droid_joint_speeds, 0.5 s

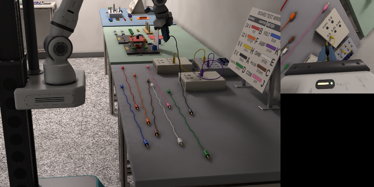R joints -15 18 105 19 40 43, 588 190 201, 24 28 -93, 61 70 37, 11. Torso joints 462. Base. Camera 218 -1826 590, 11 94 -32, 99 -12 -1

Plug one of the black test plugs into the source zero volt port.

[-0.34, -0.07, 0.01, -0.70, -0.23, 0.26, 1.00, 0.000, 0.000, 0.000, 0.000]
